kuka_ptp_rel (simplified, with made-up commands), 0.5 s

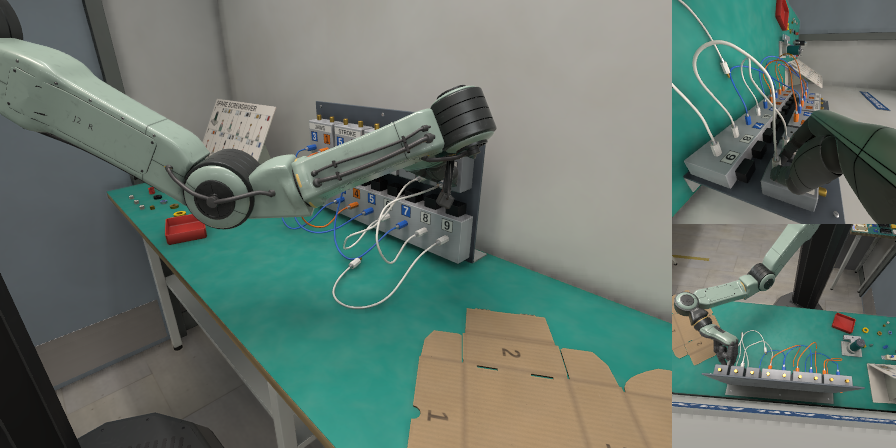R joints 18 50 62 65 -101 -139, 801 -4 949, 70 43 -57, -52 85 0, 0, tips 24 45 149, 23 72 152, 8 54 76, -14 52 67. Torso joints 528. Base. Camera 446 -682 1194, 18 89 -41, 98 -21 -5

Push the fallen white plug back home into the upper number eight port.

PTP_REL {A1 -0.01, A2 -0.10, A3 0.29, A4 0.03, A5 -0.06, A6 0.16}
GRIP(4.7)
SET_thumb({thumb_x -0.5, thumb_y -11.7, thumb_z 0.9})
SET_index({index_x -0.5, index_y 10.8, index_z 0.8})
SET_ring({ring_x 0.0, ring_y -1.0, ring_z 1.5})
SET_base({forward -0.3, left 0.0, turn_left -0.06})
